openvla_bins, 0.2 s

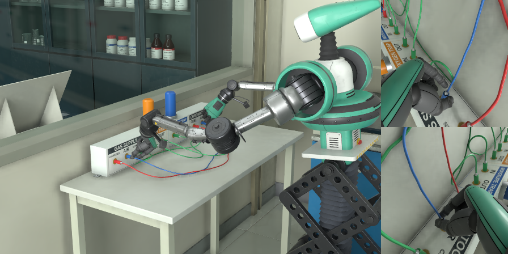R 83 -19 2620, -38 53 76, -51 56 -65, 0, tips 18 38 125, 17 54 126, 6 45 63, -10 43 56, -22 42 50. L -214 117 2168, -68 65 34, -51 -9 -85, 8, tips 15 -31 124, 15 -64 125, 7 -44 74, -10 -40 66, -22 -39 60. Base. Camera 1574, 0 -96 -29

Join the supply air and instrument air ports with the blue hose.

128 128 128 128 128 128 0 128 128 128 128 128 128 128 128 128 128 128 128 128 128 128 127 128 129 128 128 128 21 128 128 128 128 128 128 128 128 128 128 128 128 128 128 128 128 128 128
